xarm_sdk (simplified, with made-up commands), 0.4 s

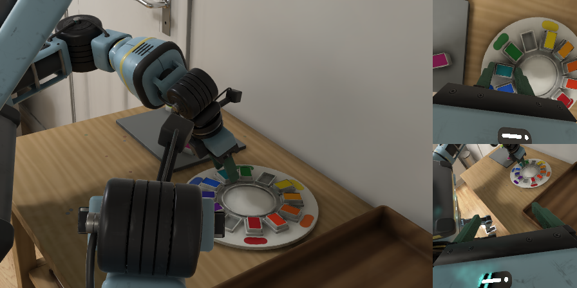R 389 -204 1088, 14 79 -60, 98 -19 -2, 110. L 613 225 857, 40 13 -91, 30 -96 0, 44. Base. Camera 304 -690 1474, 26 83 -50, 96 -26 6
right.set_servo_cartesian([388.6, -204.3, 1087.6, -178.4, -53.2, 77.6])
right.set_gripper_position(850)
left.set_servo_cartesian([613.4, 225.1, 857.4, -179.7, -25.1, 17.1])
left.set_gripper_position(339)
base.move(0.0, 0.0, 0.0)

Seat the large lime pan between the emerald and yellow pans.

right.set_servo_cartesian([388.4, -204.4, 1087.6, -178.4, -53.2, 77.6])
left.set_servo_cartesian([608.7, 264.7, 884.8, -180.2, -25.3, 18.9])
base.move(0.0, 0.1, 0.0)
